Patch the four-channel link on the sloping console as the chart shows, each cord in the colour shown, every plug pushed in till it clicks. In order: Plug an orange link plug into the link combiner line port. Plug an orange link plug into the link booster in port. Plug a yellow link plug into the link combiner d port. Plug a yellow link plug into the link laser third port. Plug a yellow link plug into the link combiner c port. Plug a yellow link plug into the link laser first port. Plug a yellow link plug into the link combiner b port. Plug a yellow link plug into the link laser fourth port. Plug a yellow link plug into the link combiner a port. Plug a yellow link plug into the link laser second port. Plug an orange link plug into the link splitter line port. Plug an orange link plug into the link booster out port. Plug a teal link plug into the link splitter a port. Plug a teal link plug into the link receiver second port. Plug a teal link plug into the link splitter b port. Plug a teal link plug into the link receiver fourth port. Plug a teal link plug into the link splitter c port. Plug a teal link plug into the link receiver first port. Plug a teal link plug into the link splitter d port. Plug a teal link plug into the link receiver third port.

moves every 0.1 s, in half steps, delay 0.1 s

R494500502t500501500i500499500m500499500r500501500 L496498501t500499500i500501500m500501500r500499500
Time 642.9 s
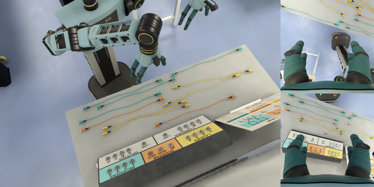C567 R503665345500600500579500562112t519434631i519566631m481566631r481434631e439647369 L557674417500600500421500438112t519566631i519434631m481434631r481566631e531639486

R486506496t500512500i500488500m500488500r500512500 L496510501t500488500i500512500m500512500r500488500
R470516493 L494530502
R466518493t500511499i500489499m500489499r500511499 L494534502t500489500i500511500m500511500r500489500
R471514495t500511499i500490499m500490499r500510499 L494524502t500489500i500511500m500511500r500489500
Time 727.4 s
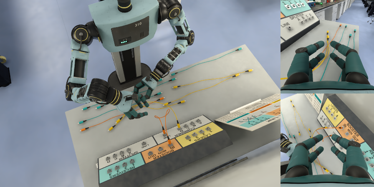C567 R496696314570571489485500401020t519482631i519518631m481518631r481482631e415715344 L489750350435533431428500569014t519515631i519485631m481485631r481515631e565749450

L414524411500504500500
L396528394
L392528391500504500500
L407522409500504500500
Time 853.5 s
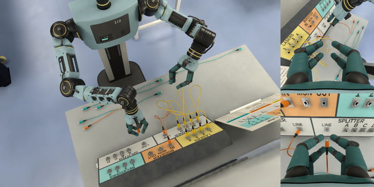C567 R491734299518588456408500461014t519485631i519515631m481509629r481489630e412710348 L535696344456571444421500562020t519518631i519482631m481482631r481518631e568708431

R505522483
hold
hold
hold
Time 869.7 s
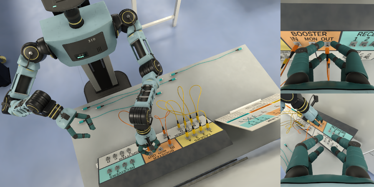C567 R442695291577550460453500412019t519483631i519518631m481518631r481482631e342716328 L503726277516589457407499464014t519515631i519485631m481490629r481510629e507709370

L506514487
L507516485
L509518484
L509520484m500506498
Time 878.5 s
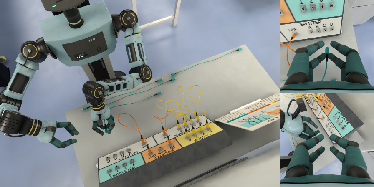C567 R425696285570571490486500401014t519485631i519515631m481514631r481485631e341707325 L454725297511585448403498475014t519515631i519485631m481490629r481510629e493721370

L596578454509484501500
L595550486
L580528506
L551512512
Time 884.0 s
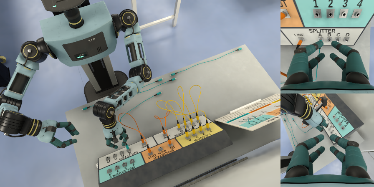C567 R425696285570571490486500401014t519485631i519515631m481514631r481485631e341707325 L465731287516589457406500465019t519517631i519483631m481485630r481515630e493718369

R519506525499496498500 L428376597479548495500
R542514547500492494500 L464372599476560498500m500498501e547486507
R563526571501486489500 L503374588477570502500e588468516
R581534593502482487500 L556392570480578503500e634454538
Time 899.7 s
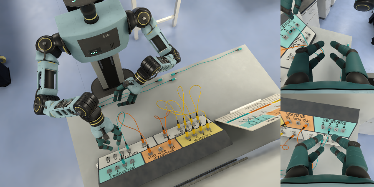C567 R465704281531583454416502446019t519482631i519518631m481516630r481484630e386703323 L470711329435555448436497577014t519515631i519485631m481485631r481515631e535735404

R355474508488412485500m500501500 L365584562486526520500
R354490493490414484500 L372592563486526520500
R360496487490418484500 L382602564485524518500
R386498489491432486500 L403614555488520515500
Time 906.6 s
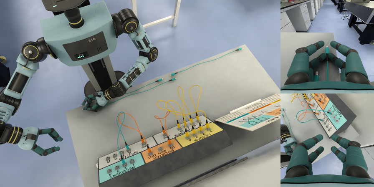C567 R410696279570570490486500401019t519482631i519518631m481518631r481483631e338710328 L414764342412532465463500593014t519515631i519485631m481490629r481510630e506752424

Lr499490495
hold
Lm500509496r499490496
Lr499490496
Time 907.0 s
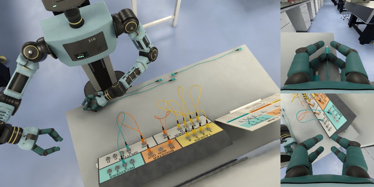C567 R410696279570570490486500401019t519482631i519518631m481518631r481483631e338710328 L414764342412532465463500593014t519515631i519485631m481491629r481510629e506752424

hold
hold
hold
hold
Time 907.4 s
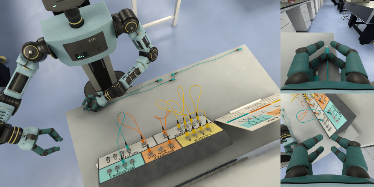C567 R410696279570570490486500401019t519482631i519518631m481518631r481483631e338710328 L414764342412532465463500593014t519515631i519485631m481491629r481510630e506752424

hold
hold
L501482502500502500500
L503458501500504500500
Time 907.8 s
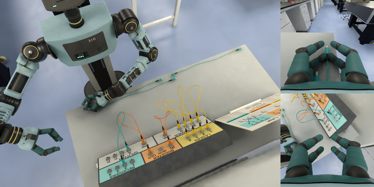C567 R410696279570570490486500401019t519482631i519518631m481518631r481483631e338710328 L414764342412532465463500593014t519515631i519485631m481491629r481510630e506752424

L506420498501508497500
L510386492501510496500
L520362485504506492500
L528350478506500487500
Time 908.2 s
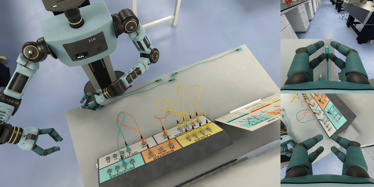C567 R410696279570570490486500401019t519482631i519518631m481518631r481483631e338710328 L415751341411534469467500594014t519515631i519485631m481491629r481510630e507750420

L536346470509486484500
L539346467510474480500
L544348462511458477500
L546352456515446476500
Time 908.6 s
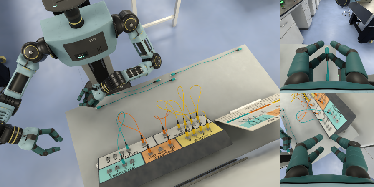C567 R410696279570570490486500401019t519482631i519518631m481518631r481483631e337710328 L421727335418544464459498591014t519515631i519485631m481491629r481510630e510745405

L549366445521432474500
L550382436526422472500
L550410425531414472500
L548440420533410474500e460372395
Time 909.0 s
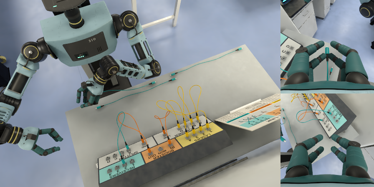C567 R410696279570570490486500401019t519482631i519518631m481518631r481483631e337710328 L429706325443561445429497570014t519515631i519485631m481491629r481510630e507731383

L548486407533406478500e465388423
L546528395532406483500e465418447
L544568389528412490500e461456467
L542594390523420494500
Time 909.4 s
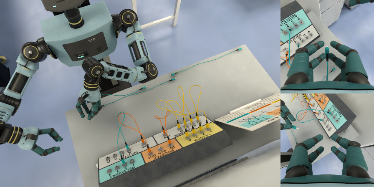C567 R410696279570570490486500401019t519482631i519518631m481518631r481483631e337710328 L436704312477576439405497532014t519515631i519485631m481491629r481510630e501713369

L539610393520430497500
L539618398518436498500
L543622403516442499500
L554620411516448499500
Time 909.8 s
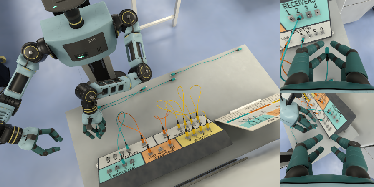C567 R410696279570570490486500401019t519482631i519518631m481518631r481483631e338711328 L444722292505585447401498486014t519515631i519485631m481491629r481510630e493711366

L577600442513460500500
L599576474508472499500
L598546502
L581524514
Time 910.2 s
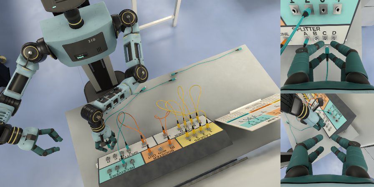C567 R409696279570570490486500401019t519482631i519518631m481518631r481483631e338711328 L456737282517588456406500465014t519515631i519485631m481491629r481510630e489712365

L550510515500498500500
hold
hold
hold
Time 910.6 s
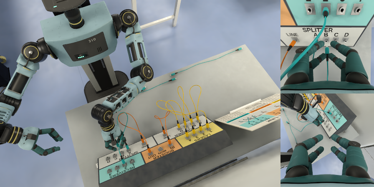C567 R410696279570570490486500401019t519482631i519518631m481518631r481483631e337711328 L464739284517588456407500463014t519515631i519485631m481491629r481510630e495716368

L503500503
hold
hold
L504504501501500502500
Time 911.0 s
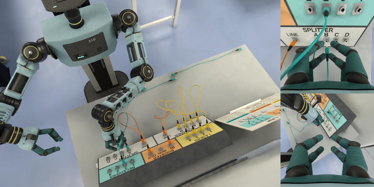C567 R410696279570570490486500401019t519482631i519518631m481518631r481483631e337711328 L465739284517588457407500463014t519515631i519485631m481491629r481510630e496716368

L509510495502500506500
L510514492503502508500
L512514492501502508500
hold
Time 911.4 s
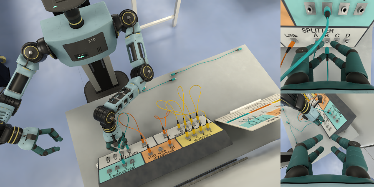C567 R410696279570570490486500401019t519482631i519518631m481518631r481483631e337711328 L466740283515589457407498463014t519515631i519485631m481491629r481510630e496716368

hold
hold
hold
L503502497500502500500
L504506492
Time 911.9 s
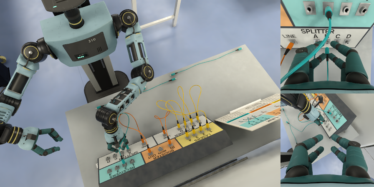C567 R410696279570570490486500401019t519482631i519518631m481518631r481483631e337711328 L466742282513590457407496464014t519515631i519485631m481491629r481510630e496717369

L505510490
L507512489500502500500
L507512489
L507512489
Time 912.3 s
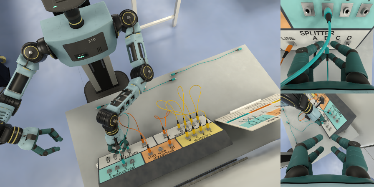C567 R410696279570570490486500401019t519482631i519518631m481518631r481483631e337711328 L467743280513590458406497465014t519515631i519485631m481491629r481510630e496716368

L506514487
L508516487
L507518485
L509518484
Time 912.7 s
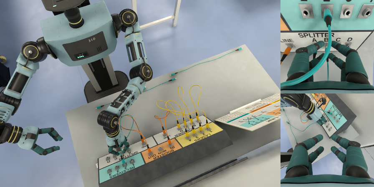C567 R409696279571570490486500401019t519482631i519518631m481518631r481483631e338711328 L467744279512590458406496465014t519515631i519485631m481491628r481510629e495716368

L509520484
L508516487
hold
hold
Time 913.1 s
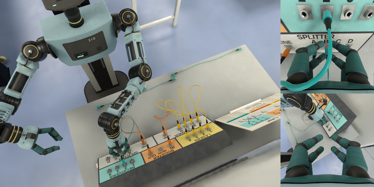C567 R409696280571570490486500401019t519482631i519518631m481518631r481483631e338711328 L468745278512590458406496466014t519515631i519485631m481491628r481510629e494715367

L505508496m500508498
L503500503
L504500505
hold
